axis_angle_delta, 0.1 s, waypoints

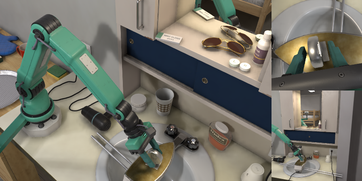R 542 -67 116, 58 -7 -81, -12 -99 0, 48. Camera 712 -663 1022, -27 67 -69, 93 37 0

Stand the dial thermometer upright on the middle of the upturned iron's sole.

position: -0.2 0.0 0.2; rotation: -0.41 -0.30 0.86 0.2; gripper: 5.9
